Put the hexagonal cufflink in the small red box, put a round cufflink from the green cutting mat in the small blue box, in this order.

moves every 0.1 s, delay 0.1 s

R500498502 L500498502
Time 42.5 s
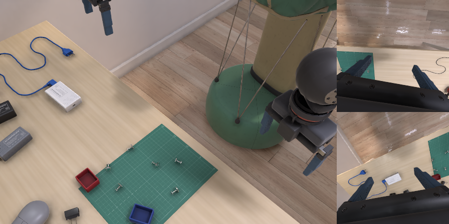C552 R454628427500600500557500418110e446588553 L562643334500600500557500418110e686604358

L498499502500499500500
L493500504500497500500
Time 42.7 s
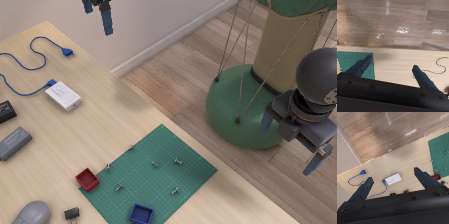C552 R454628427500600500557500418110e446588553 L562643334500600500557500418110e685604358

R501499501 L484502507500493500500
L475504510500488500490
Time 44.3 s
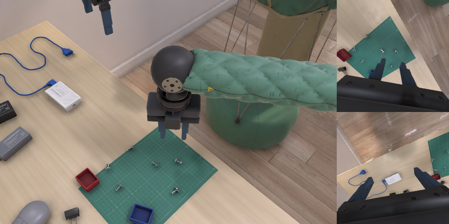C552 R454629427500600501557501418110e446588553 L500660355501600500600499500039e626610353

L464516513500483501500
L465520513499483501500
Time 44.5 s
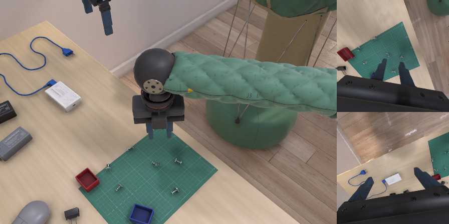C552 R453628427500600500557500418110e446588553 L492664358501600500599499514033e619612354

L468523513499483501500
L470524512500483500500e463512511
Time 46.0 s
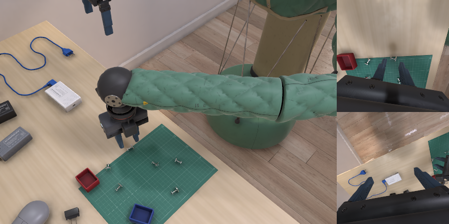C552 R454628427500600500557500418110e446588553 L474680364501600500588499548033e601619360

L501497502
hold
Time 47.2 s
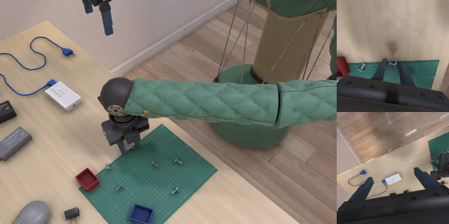C552 R454628427500600500557500418110e446588553 L474689364501600500587499549033e601624360

hold
L501498502499500500477
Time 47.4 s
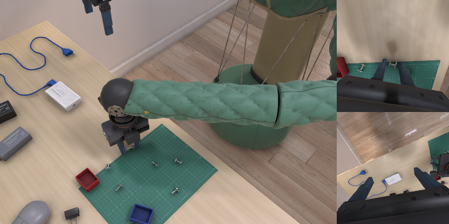C552 R454628427500600500557500418110e446588553 L474689364501600500587499549033e601624360

hold
L500498501
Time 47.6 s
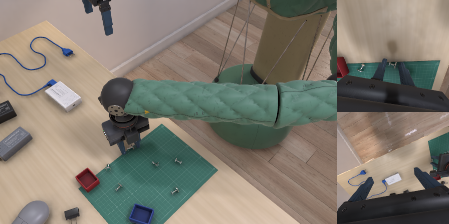C552 R454628427500600500557500418110e446588553 L474689364501600500587500549023e601624360

hold
hold
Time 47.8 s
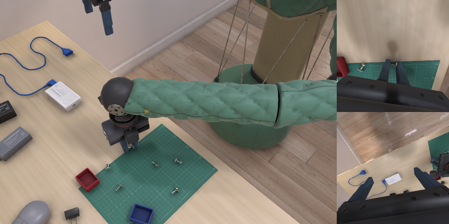C552 R454628427500600500557500418110e446588553 L474689364501600500587500549017e601624360

hold
L501498501500500500493
hold
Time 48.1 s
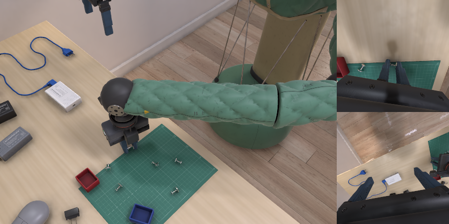C552 R454628427500600500557500418110e446588553 L474689364501600500587500549017e601624360

hold
L500489502
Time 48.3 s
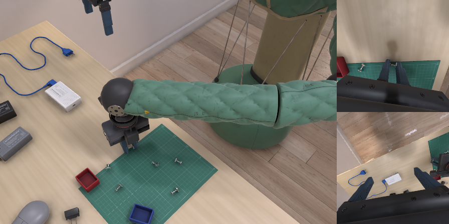C552 R454628427500600500557500418110e446588553 L474689364501600500587500549017e601624360

L500480502500502500500e493493502
L500482501500507500500
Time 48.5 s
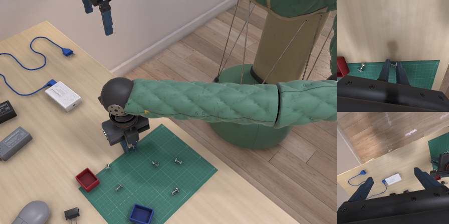C552 R454628427500600500557500418110e446588553 L474687364501600500587500549017e601622360

L500489500500512500500
L498490499500515500500
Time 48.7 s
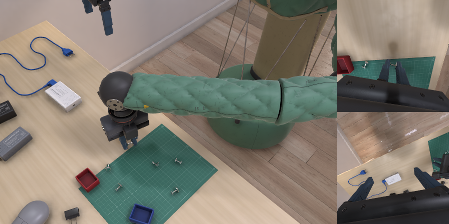C552 R454628427500600500557500418110e446588553 L474684364500600500589500545017e601621360

L495485496500517500500
L491485493500518500500
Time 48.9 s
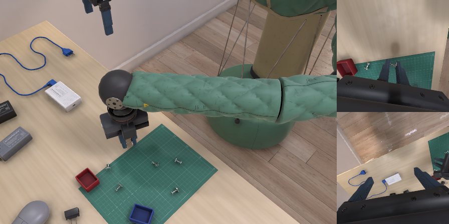C552 R454628427500600500557500418110e446588553 L473681363500600500595500531017e600619360

L489489490500517500500
L487493488500517500500e480497508
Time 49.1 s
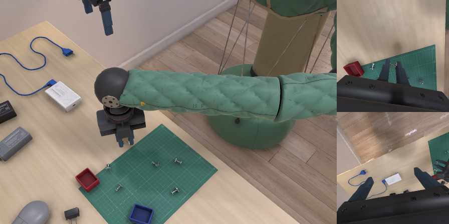C552 R454628427500600500557500418110e446588553 L471679362500600500598500518017e597618361

L487495487500517500500
L486496488499518500500
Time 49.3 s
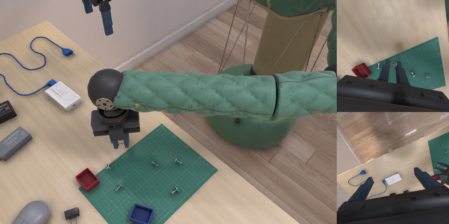C552 R454628427500600500557500418110e446588553 L468678358501600500600499505017e594617362

L486498488499518501500
L486498487500517501500
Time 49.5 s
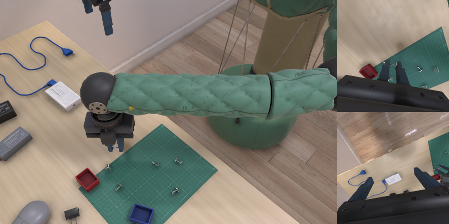C552 R454628427500600500557500418110e446588553 L466678356501600500600499495017e593617362

L486498488500517500500
L487498488499517500500
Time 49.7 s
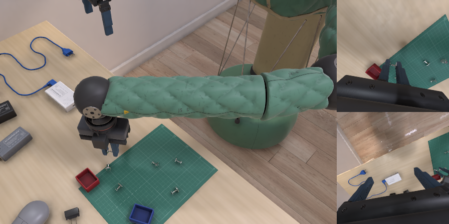C552 R454628427500600500557500418110e446588553 L462678352500600501598500478017e588617365

L486498488499518500500
L487499487500517500500
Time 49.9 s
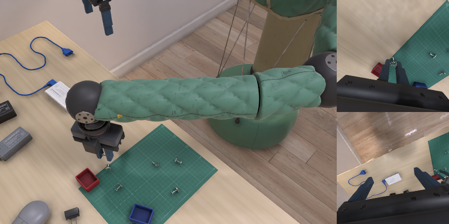C552 R454628427500600500557500418110e446588553 L459678349500600500594500465017e584617366

L487499488500517500500e472502516
L487500488499517501500e472501516
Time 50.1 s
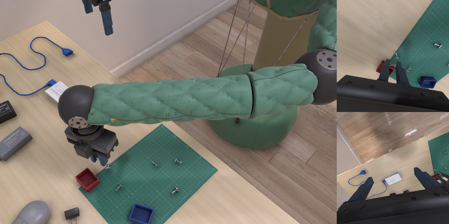C552 R454628427500600500557500418110e446588553 L456678346501600501589500453017e581616368

L487500489499517501500e471503517
L489501490499515500500e472505518
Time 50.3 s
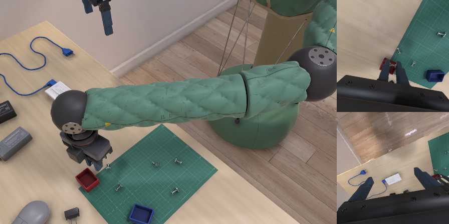C552 R454628427500600500557500418110e446587553 L453678343500600500581500442017e577616370

L491501492499512500500e474506517
L494499496500508500500e478504515
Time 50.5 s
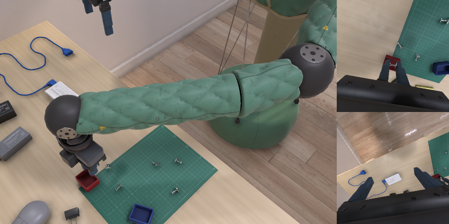C552 R454629427500600500557500418110e446587553 L451679341500600500576500435017e575616371

L497499498500505500500
L499498500
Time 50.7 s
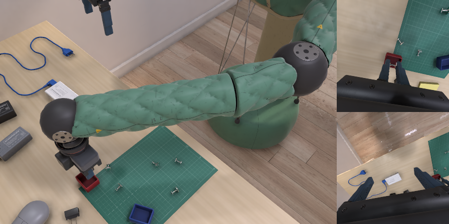C552 R454629427500600500557500418110e446588553 L449680340500600500571500430017e572616373

hold
hold
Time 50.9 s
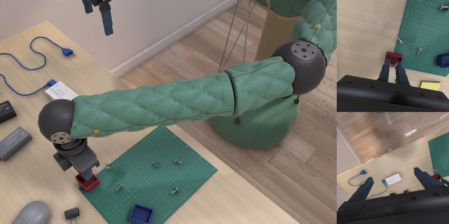C552 R454628427500600500557500418110e446587553 L449680340500600500570500429017e572616373

L500502500
L500506499
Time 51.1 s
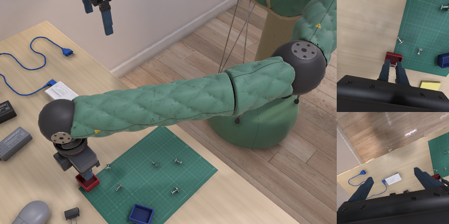C552 R454628427500600500557500418110e446588553 L449680339500600500570500429017e572616373

L500510500
L501512500
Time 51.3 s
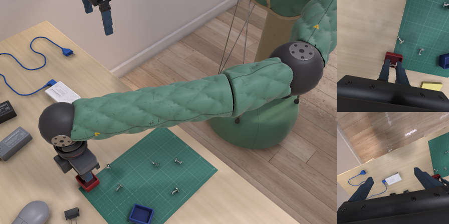C552 R454628427500600500557500418110e446588553 L449683339500600500570500429017e571618374

L501511500500501501500
L501509501
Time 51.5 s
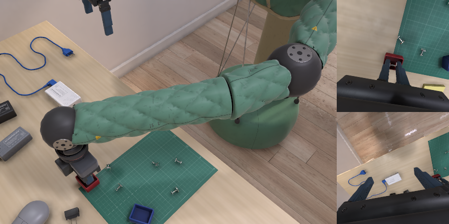C552 R454628427500600500557500418110e446588553 L449686339500600500570500429017e572619374

L501505502
L501502502500500500510
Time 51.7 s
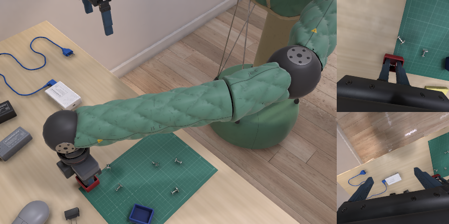C552 R454628427500600500557500418110e446588553 L449688339500600500570500428017e572620374

L500499501500500500504
hold
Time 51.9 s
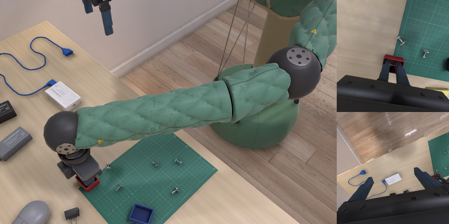C552 R454628427500600500557500418110e446588553 L449688339500600500570500428025e571620374

hold
hold
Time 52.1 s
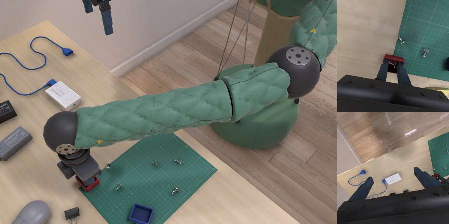C552 R454628427500600500557500418110e446588553 L449688339500600500570500428021e571620374

hold
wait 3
L501488502
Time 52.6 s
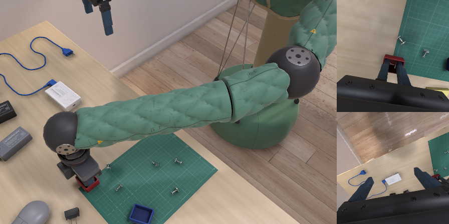C552 R454628427500600500557500418110e446588553 L449688339500600500570500428021e571620374

L502479502
L509474503499498500500e497492500
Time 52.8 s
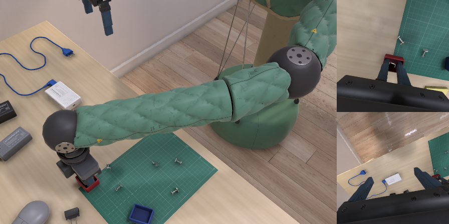C552 R454629427500600500557500418110e446588553 L449684339500600500570500428021e572619373

L518478507499497500512e509493493
L531485511500496500500e525499486
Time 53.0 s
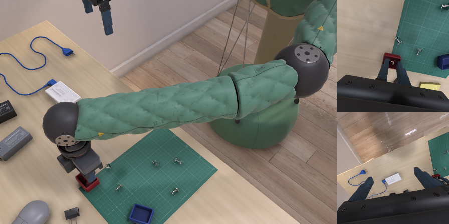C552 R454628427500600500557500418110e446587553 L452679340500600499571500430021e577616370

L543492514501495500500e536504481
L549497515501494499500e542505481
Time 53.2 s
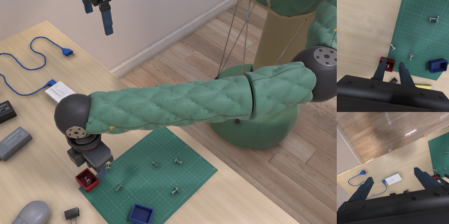C552 R454628427500600500557500418110e446587553 L461678343499600499574500433033e588615365

L549499516501494499500e541507484
L548500516501495500500e540505485
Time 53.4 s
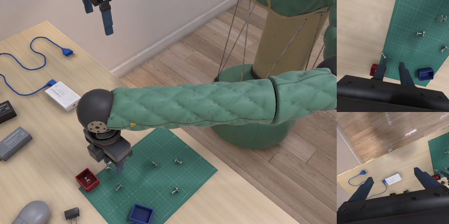C552 R454629427500600500557500418110e446587553 L472678346500600499577500436033e599616360

L547500516500495500500
L542503514500495499500
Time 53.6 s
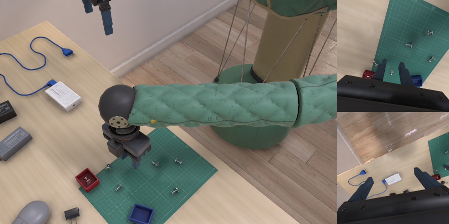C552 R454629427500600501557500418110e446588553 L482678349499600499579500439033e610616356

L531504511501496499500
L521505508
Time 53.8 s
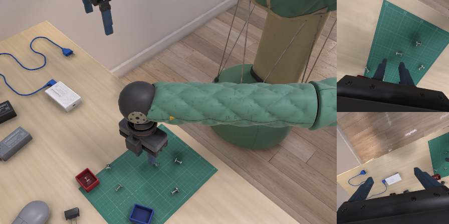C552 R454628427500600500557500418110e446588553 L488679351500600499581500441033e614616355

R499500502 L513505506
L506501503500499500500
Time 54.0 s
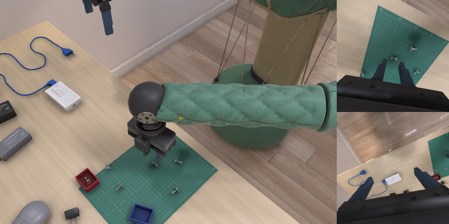C552 R454628427500600500557500418110e446588553 L492680352500600500581500442033e618617355

R500498502
R501498501
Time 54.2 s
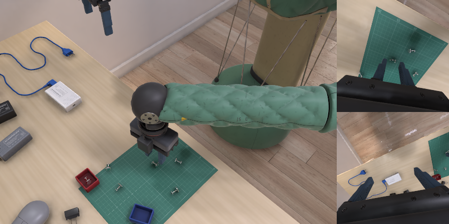C552 R453629427500600500557500418110e446588553 L493681352500600499582500443033e620617354

hold
L501498501
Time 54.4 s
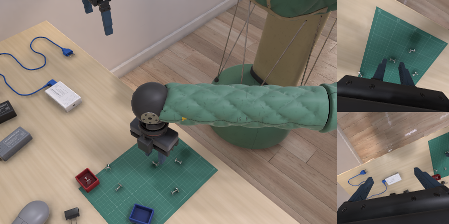C552 R454628427500600500557500418110e446588553 L493681352500600500582500443033e620617354

hold
L500500501
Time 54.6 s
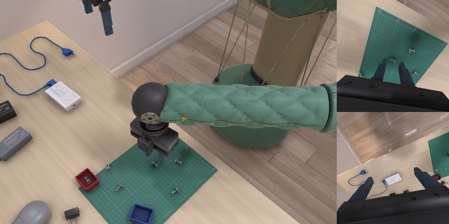C552 R454628427500600500557500418110e446588553 L493681352500600500582500443033e620617354

L500503500500499500500
L500508499500498500500
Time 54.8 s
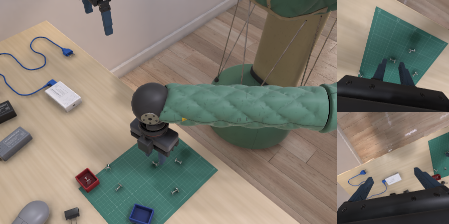C552 R454628427500600500557500418110e446588553 L493682352500600500582500443033e620618354

L500512499500497500500
L500512500
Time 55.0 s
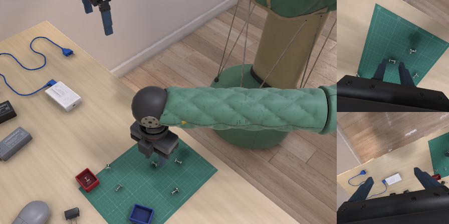C552 R454628427500600500557500418110e446588553 L493685351500600500583500445033e619619354

L500510500500499500500
L500507501
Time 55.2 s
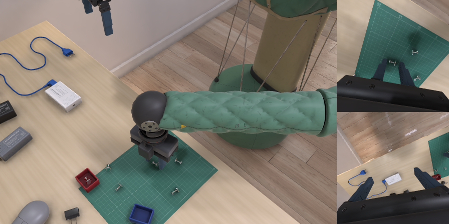C552 R454629427500600500557500418110e446588553 L492687351500600500584500445033e619620355

L500504501
L501501501
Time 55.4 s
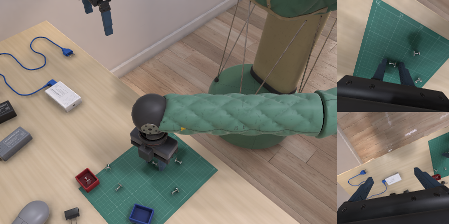C552 R454629427500600500557500418110e446588553 L492689351500600500584500446033e619621355

hold
hold
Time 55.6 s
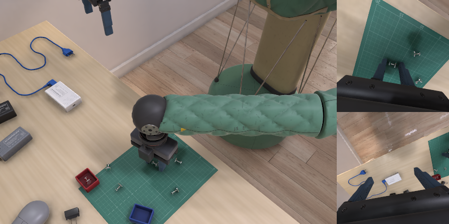C552 R454628427500600500557500418110e446588553 L493689351500600500584500446033e619621355

L500498501500500500477
Le491499502
hold
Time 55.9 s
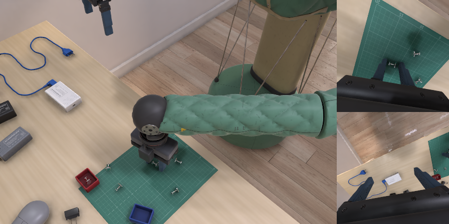C552 R454628427500600500557500418110e446588553 L492689351500600500584500446033e619621355

hold
hold
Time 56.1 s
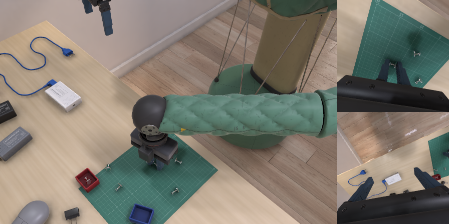C552 R454628427500600500557500418110e446588553 L492689351500600500584500446016e619620355

hold
L500498501500500500493
hold
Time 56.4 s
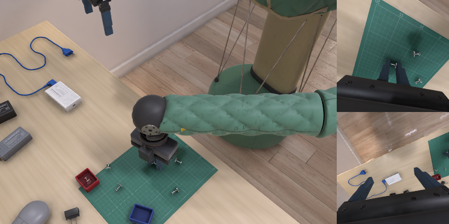C552 R454629427500600500557500418110e446588553 L492689351500600500584500446017e619620355

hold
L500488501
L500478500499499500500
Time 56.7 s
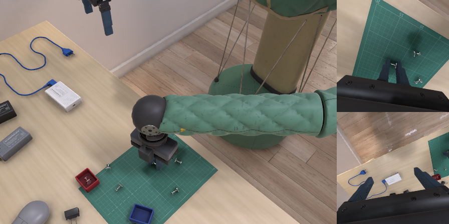C552 R454629427500600500557500418110e446588553 L492689351500600500584500446017e619620355

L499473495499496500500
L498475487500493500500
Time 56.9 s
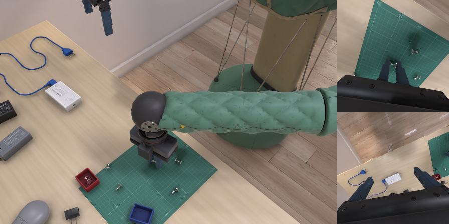C552 R454629427500600500557500418110e446588553 L492683351500600499585500447018e619618354

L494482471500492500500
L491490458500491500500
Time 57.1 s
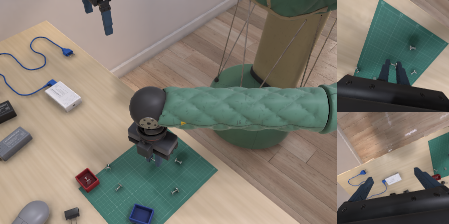C552 R454628427500600500557500418110e446588553 L492679346500600500588500452018e618616355

L490496452500491500500e473500506
L491499454499492500500e472500507
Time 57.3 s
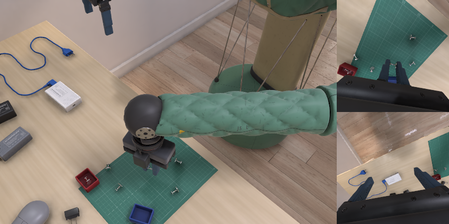C552 R453629427500600500557500418110e446588553 L489677336500600501591500458017e614616355

L493500459499493500500
L494501467499494501500
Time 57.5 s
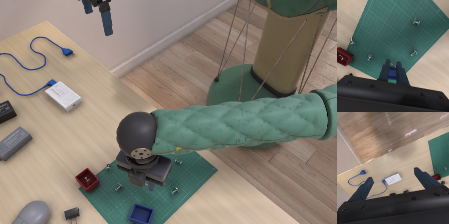C552 R453629427500600501557500418110e446588553 L487678326501600501593500464017e610615356

L496502479499495501500
L497502488499497500500
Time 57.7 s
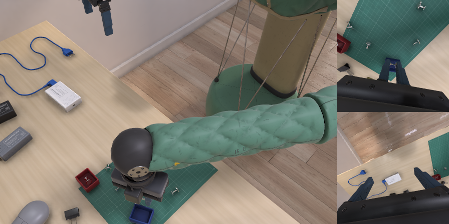C552 R454629427500600500557500418110e446588553 L486679319500600501595500468017e608616357

L499501495
hold
